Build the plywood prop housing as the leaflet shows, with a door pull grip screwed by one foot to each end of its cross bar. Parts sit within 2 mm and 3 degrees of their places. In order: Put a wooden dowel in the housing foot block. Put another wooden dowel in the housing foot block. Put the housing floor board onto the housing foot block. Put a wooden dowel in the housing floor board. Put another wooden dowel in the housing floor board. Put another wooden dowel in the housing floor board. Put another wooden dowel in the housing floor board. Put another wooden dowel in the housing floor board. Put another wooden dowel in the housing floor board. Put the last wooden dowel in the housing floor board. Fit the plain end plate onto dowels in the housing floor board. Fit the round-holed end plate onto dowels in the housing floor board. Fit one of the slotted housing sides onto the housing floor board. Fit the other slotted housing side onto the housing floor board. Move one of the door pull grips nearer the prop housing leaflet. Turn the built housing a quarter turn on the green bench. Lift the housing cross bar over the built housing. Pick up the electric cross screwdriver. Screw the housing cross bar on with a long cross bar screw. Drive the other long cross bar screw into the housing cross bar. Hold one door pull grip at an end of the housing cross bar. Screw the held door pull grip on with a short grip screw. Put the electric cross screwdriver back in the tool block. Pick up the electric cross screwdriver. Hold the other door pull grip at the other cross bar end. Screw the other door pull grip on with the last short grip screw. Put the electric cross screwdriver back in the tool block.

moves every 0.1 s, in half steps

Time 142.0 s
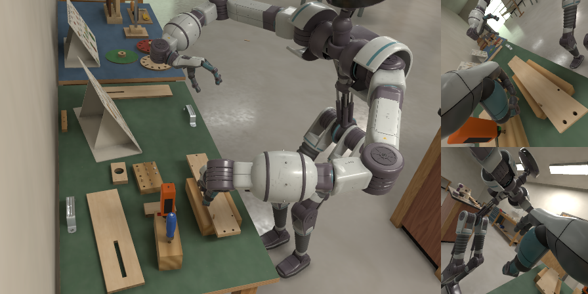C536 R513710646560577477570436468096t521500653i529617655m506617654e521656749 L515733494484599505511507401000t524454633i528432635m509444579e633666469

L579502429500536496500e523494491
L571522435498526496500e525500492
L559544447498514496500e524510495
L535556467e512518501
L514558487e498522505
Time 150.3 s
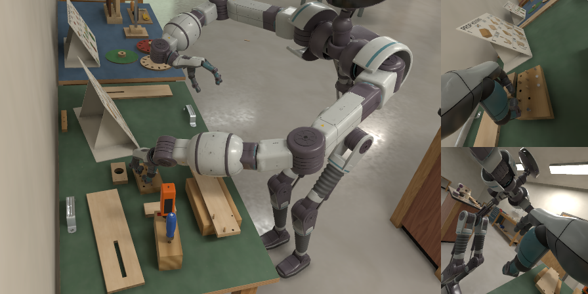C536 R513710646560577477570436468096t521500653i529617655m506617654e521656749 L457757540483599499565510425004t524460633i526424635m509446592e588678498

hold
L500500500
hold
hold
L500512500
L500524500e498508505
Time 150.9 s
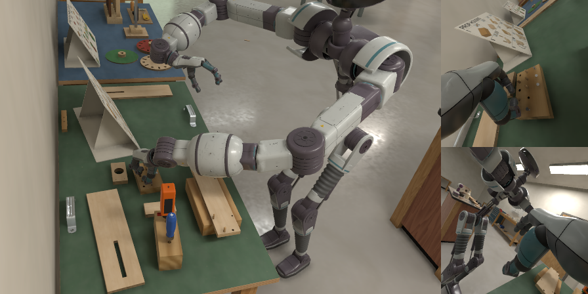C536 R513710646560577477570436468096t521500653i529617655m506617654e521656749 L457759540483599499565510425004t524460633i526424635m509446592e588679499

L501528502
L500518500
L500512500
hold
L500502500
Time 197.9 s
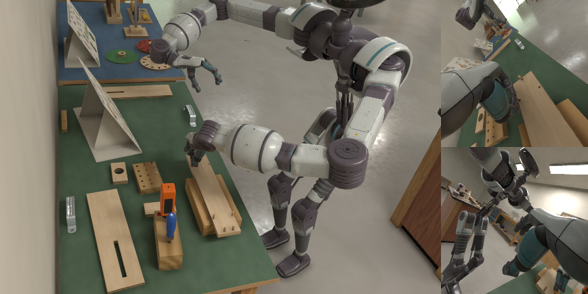C536 R513710646560577477570436468096t521500653i529617655m506617654e521656749 L503746557485599503529507405000t524453633i527432635m508444581e613671478

L504506498e500494500
L502508499e500496500
L500506500
L501508502
L500506500
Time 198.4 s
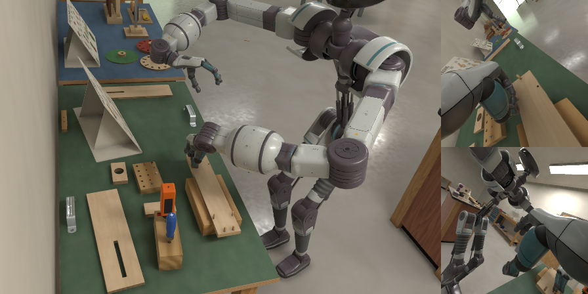C536 R513710646560577477570436468096t521500653i529617655m506617654e521656749 L503748557485599503530507405000t524453633i527432635m508444581e613671478

L500506500
L502508499
hold
hold
hold
L500504500
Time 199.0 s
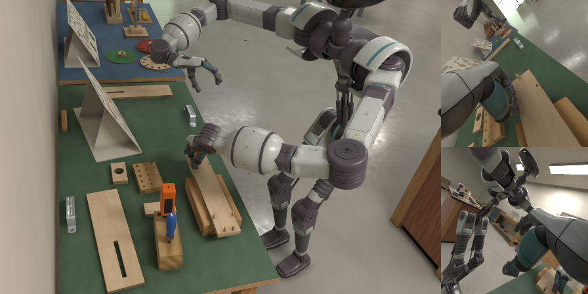C536 R513710646560577477570436468096t521500653i529617655m506617654e521656749 L504749556485599503529507405000t524453633i527432635m508444581e613672478

L498506501
L498506501
Li501503499
Lt501496498i501504498m500500499
Lt501495498m500500498
Lt501494498i501505498
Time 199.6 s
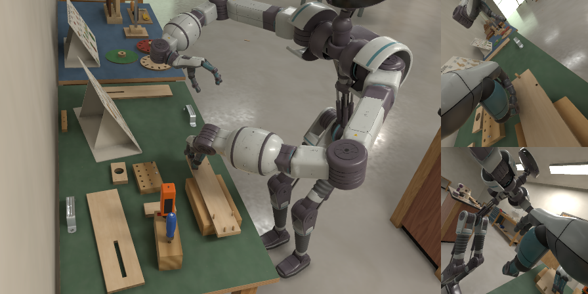C536 R513710646560577477570436468096t521500653i529617655m506617654e521656749 L503750556485599503529507405000t525453633i528432635m509444580e613672479

L500498500t501494497
L500494500
Lt500495498
Lt500496498i500504498
Lt500495498i500505498
Lt500494497i500505497
Li501506497
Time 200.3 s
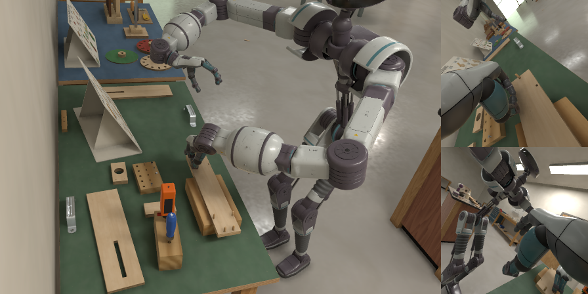C536 R513710646560577477570436468096t521500653i529617655m506617654e521656749 L504749556485599503529507405000t525453633i527432636m509444579e613672478

Lt501492496i502508495
Lt502485492i503514491m500500501
L500500500t503479487i504520486
L500506500i504520486
L500512500t503479488i504520487m500500499
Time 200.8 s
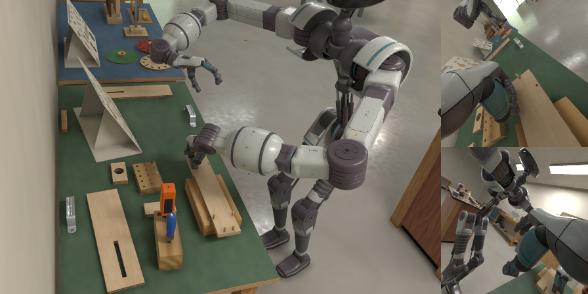C536 R513710646560577477570436468096t521500653i529617655m506617654e521656749 L503749556485599503529507405000t525452633i528432636m509444580e613672478

L500518500t503480488i504519487
L500520500t503478487i504521486
hold
Li505521486
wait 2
L498504501
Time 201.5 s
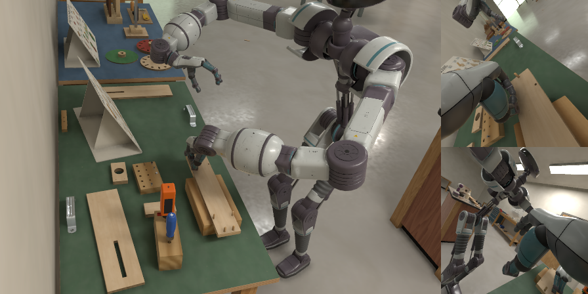C536 R513710646560577477570436468096t521500653i529617655m506617654e521656749 L504751556484599503529507405000t524452633i527432636m509444579e613673479

L498498501t503483491i504517490
L498496501500500500500t501494497i501506497
Lt500501500i500499500
hold
Lt500501500i500498500
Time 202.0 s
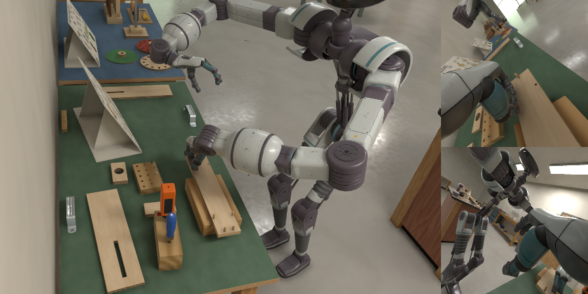C536 R513710646560577477570436468096t521500653i529617655m506617654e521656749 L503750556484599503529507405000t525454633i527432636m509444579e613673479

Lt500501499
Lt500503499i500497499
Lt500506499i499494499m500501504
Lt499506500m500500507
Lt499503500m500500507
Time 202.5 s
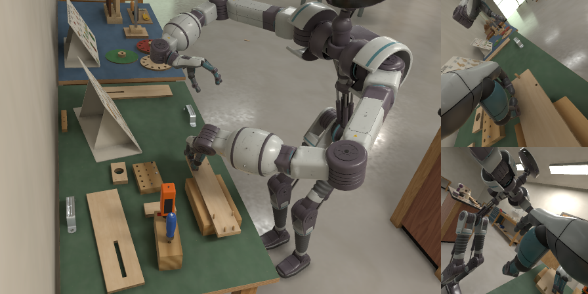C536 R513710646560577477570436468096t521500653i529617655m506617654e521656749 L503750557484599503529507405002t525458632i527427635m509445581e613673479

L502498499t500500501m500500508
L500480500m500500507e500484496
L498458501m500500503e499472494
L489434501500496500500t500499500m500500503e495462494
L475432503500492500500e488464499
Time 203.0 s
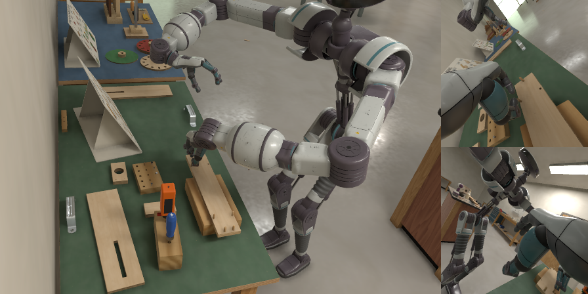C536 R513710646560577477570436468096t521500653i529617655m506617654e521656749 L503742557484599503530507405004t524459633i527425635m509445590e613668478

L442466508501486502500e464484517
L412510516503484501500m500500501e440508538
L398538518502486499500e425524552
L392538516501486502500e425524556
L392528516501486502500e425520561
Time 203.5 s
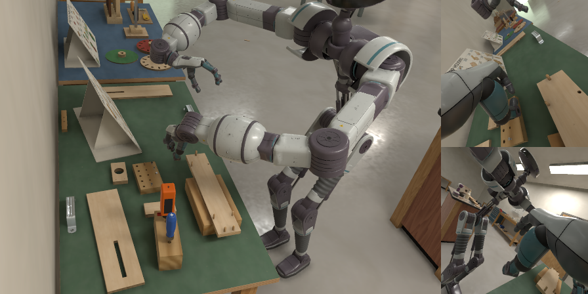C536 R513710646560577477570436468096t521500653i529617655m506617654e521656749 L481743560484599502542509409003t524459633i527425635m509445592e598669487

L393522518501486502500e427518566
L395522517500484504500e429518570
L401528516500482504500e437518568
L434544510499484503500e458524551
L469558504499490503500e481530529
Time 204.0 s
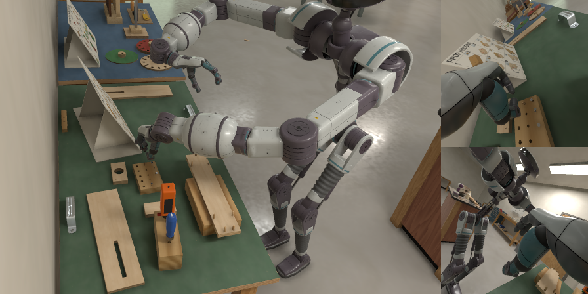C536 R513710646560577477570436468096t521500653i529617655m506617654e521656749 L457750564484599501553510416003t524459633i527425635m509445592e581675504

L493550499
L500530500
L500512500
L500510500
hold
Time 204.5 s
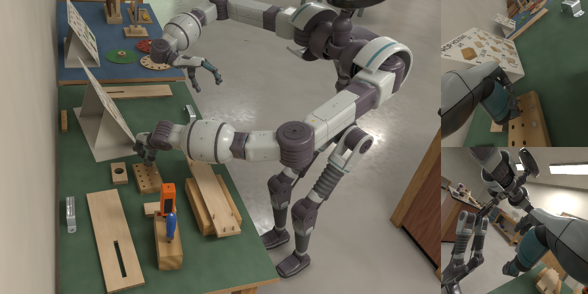C536 R513710646560577477570436468096t521500653i529617655m506617654e521656749 L456757564483598501555510417003t524459633i527425635m509445592e581679506

hold
hold
hold
hold
L500512500
L500524500
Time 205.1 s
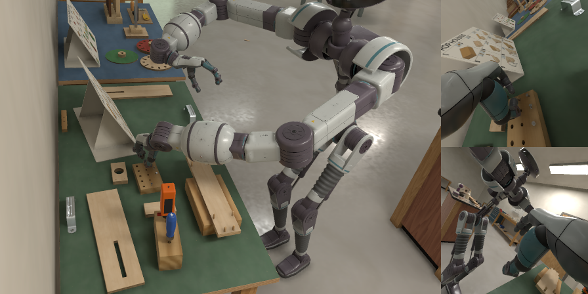C536 R513710646560577477570436468096t521500653i529617655m506617654e521656749 L456759563482598501555510417003t524459633i527425635m509445592e581679506

L500530500
L500520500
L500512500
L500508500
hold
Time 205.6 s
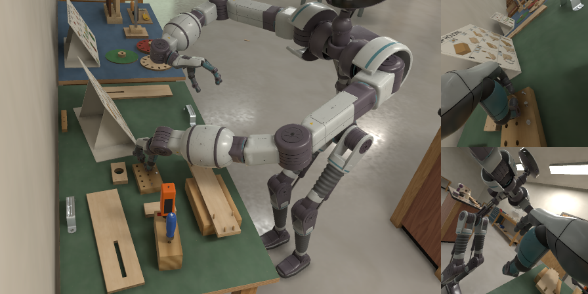C536 R513710646560577477570436468096t521500653i529617655m506617654e521656749 L456763563482598501555510417003t524459633i527425635m509445592e581683508

hold
Lt500499500i500501500
Lt500496500i500505500
hold
Lt500496500i500505500
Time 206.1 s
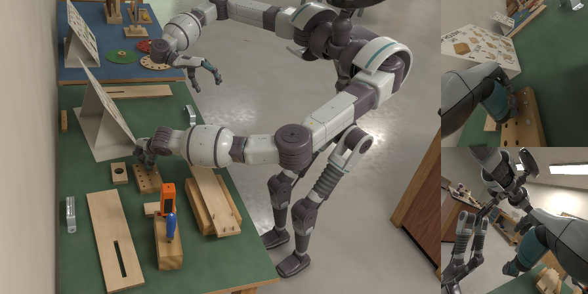C536 R513710646560577477570436468096t521500653i529617655m506617654e521656749 L456763563483598500555510417000t524455633i527429635m509445592e581683508

Lt500497500i500505500
Lt500497500
Lt500501500i500500499
Lt501499499i501502499m500500499
Lt501496497i501504497m500501496
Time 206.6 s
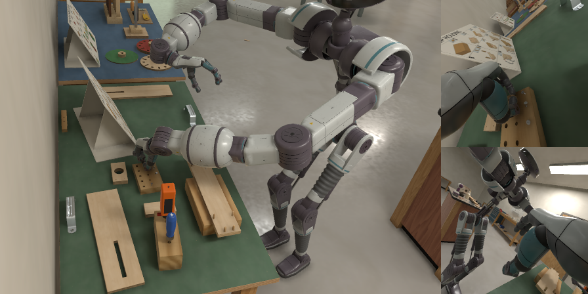C536 R513710646560577477570436468096t521500653i529617655m506617654e521656749 L456763564483598501555510417000t524454633i527431635m509445592e581683508

Lt501495497i501506497
Lm500500496
Lt501494498i501505498m500500496
Lm500500496
Lm500500496
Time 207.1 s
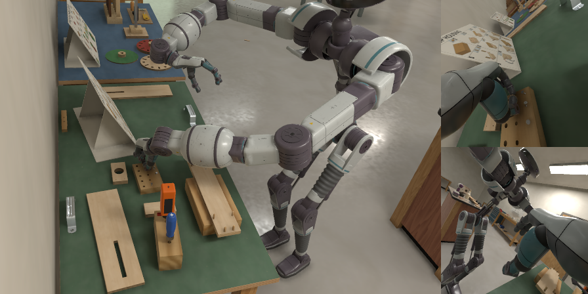C536 R513710646560577477570436468096t521500653i529617655m506617654e521656749 L456763564482598501555510417000t524453632i528432634m509446585e581683508

Lm500500496
hold
Lm500500496
hold
hold
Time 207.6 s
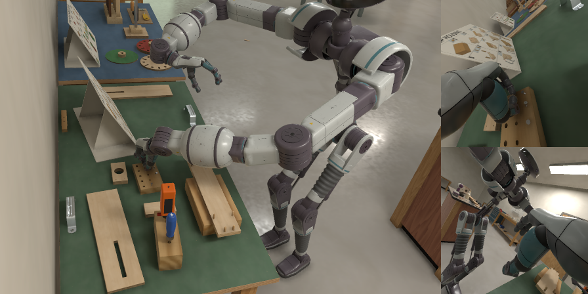C536 R513710646560577477570436468096t521500653i529617655m506617654e521656749 L456763564482598501555510417000t524453632i528432634m509446580e581683508

Lm500498498
L500498500
L500488500
L500474500e498480492
L500464500e499472489
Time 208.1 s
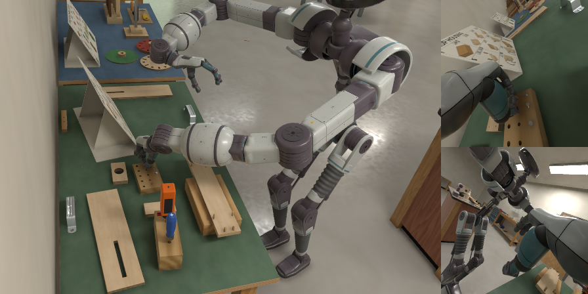C536 R513710646560577477570436468096t521500653i529617655m506617654e521656749 L456760564482598500555510417000t524453632i528432635m509444578e581681507

L502456499e500472487
L509438500502504499500e506466480
L524424499502508499500
L553426499499512498500
L582444496499514498500
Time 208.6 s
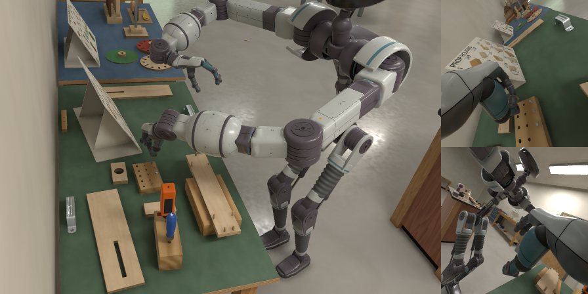C536 R513710646560577477570436468096t521500653i529617655m506617654e521656749 L464744563483598501550509414000t524453632i528432635m509444578e584672500

L598458495499516498500e562470435
L604468495499514498500e565472438
L606474498499514498500e567476441
L607476497501514497500e570482447
L607478497500514496500e570484451
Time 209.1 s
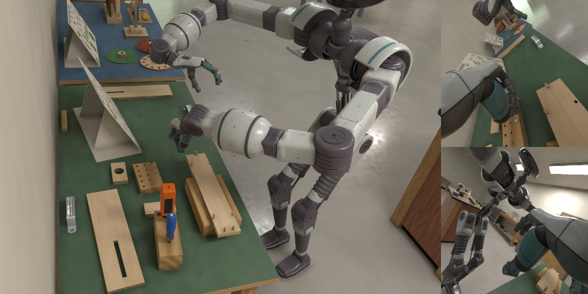C536 R513710646560577477570436468096t521500653i529617655m506617654e521656749 L488737563483598502540509409000t524453632i528432635m509444578e602665483

L607476495501512497500e571484455
L609484496500514496500e570488457
L605490496500516496500e569492463
L590516499498516496500
L568544498499516498500
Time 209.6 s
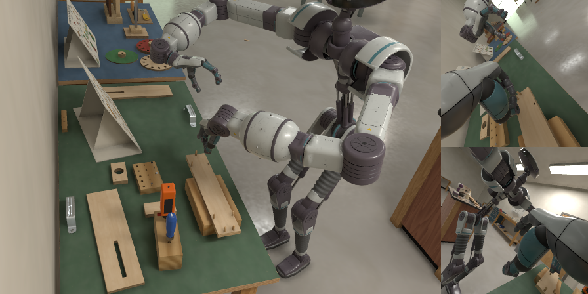C536 R513710646560577477570436468096t521500653i529617655m506617654e521656749 L516735562484599502527507404000t524453632i528432635m509444578e619662473

L538560500501512497500
L511558499
L500542500e494516505
L500528500499500498500
L500512500
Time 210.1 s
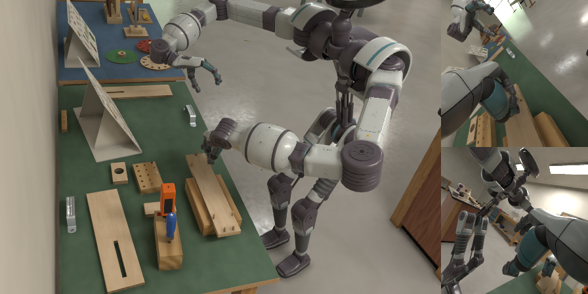C536 R513710646560577477570436468096t521500653i529617655m506617654e521656749 L519746562485599503524507403000t524453632i528432635m509444578e621668473

L501508502
L500504500
hold
hold
hold
L500502500
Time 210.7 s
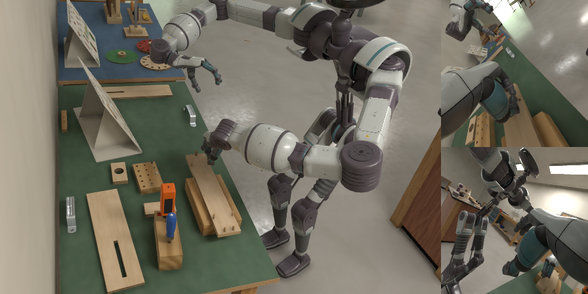C536 R513710646560577477570436468096t521500653i529617655m506617654e521656749 L519746562485599503524507403000t524453632i528432635m509444578e621669474

L499504498
L499508498
L497508499
L500508500
L500506500
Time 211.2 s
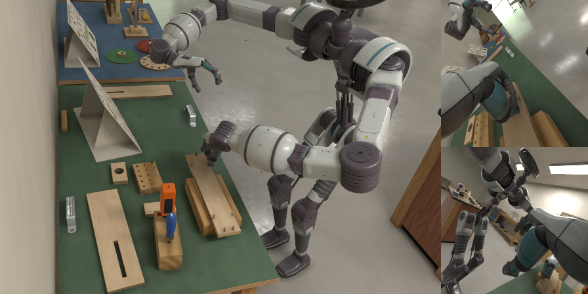C536 R513710646560577477570436468096t521500653i529617655m506617654e521656749 L519748562485599503524507403000t524453632i528432635m509444578e621670474

L500506500
L500506500
hold
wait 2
L500504500
L500506500
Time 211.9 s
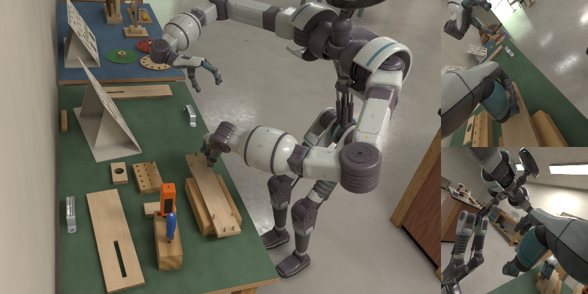C536 R513710646560577477570436468096t521500653i529617655m506617654e521656749 L519749562485599503524507403000t524453632i528432634m509444578e621671474

hold
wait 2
L502498499
L502494499
hold
Lt502495498i500505498
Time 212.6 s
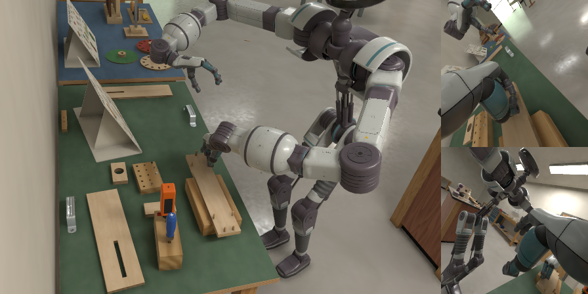C536 R513710646560577477570436468096t521500653i529617655m506617654e521656749 L519749561485599503524507403000t524453632i528432635m509444578e621671474

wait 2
Lt502494497i501506497
L500498500
Lt502491496i502510495m500501501
Lt503484491i503516490m500501502
L500500500t504479488i505520487
L500504500m500499500
L500510500t503481489i503518488
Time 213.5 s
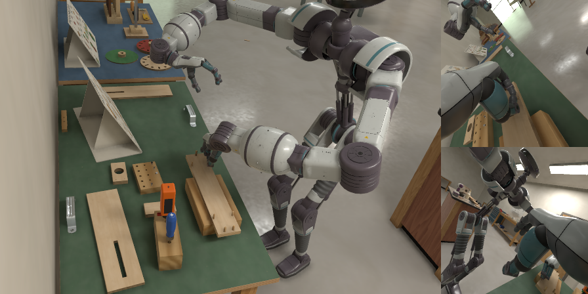C536 R513710646560577477570436468096t521500653i529617655m506617654e521656749 L519749561485599503524507403000t525452632i527432635m509445580e621671474

L500514500i504518489
L500518500t504479488i504520487m500500499
L500520500
L500520500
hold
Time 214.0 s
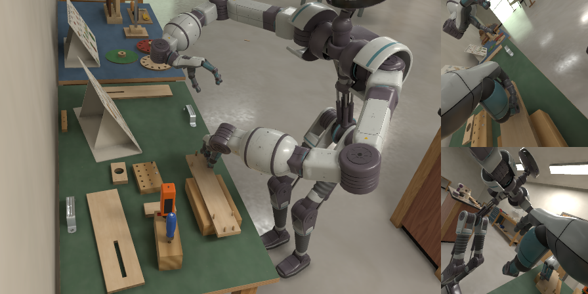C536 R513710646560577477570436468096t521500653i529617655m506617654e521656749 L519750561485599503524507403000t525452632i528432635m509444579e621672474

hold
hold
hold
hold
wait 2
L500504500500500500500
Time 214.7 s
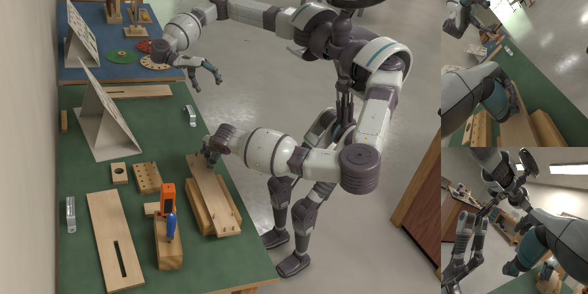C536 R513710646560577477570436468096t521500653i529617655m506617654e521656749 L519751561485599504524507403000t524452632i528433635m509444579e621672474

L500496500t504484492i503516491e501488497
L500494500t502495497i501506497e501490497
L500494500t500501500i501500500
Li501499500
Lt500501499
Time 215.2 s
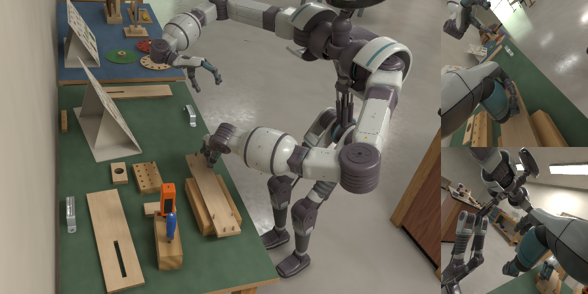C536 R513710646560577477570436468096t521500653i529617655m506617654e521656749 L519750561485599504524507403000t524454633i528431636m509444579e621671474

Li499499499
Lt500503500i499498499
Lt500505500i499496499
Lt500503500i500496499
Lt500502500i500496500m500501504
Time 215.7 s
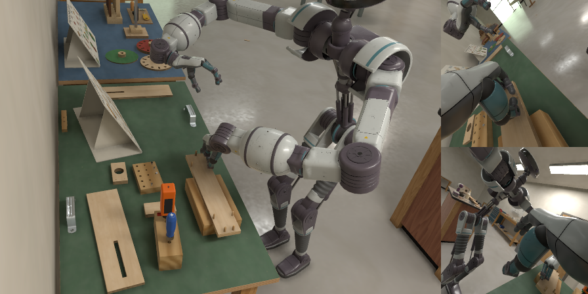C536 R513710646560577477570436468096t521500653i529617655m506617654e521656749 L519750561485599504524507403002t524458632i527427635m509444579e621671474

L500498500t500500501m500502508
L500484500t500501501i499499501m500502509
L500466500m500501509
L500448500m500500506
L500440500m500499505e504468494
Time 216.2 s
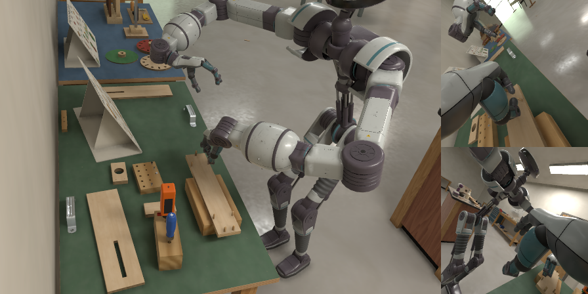C536 R513710646560577477570436468096t521500653i529617655m506617654e521656749 L519742561484599503524507403002t524459633i527425635m509446591e622668473

L501446502e502468495
L500460500e500476496
L500482500
hold
hold
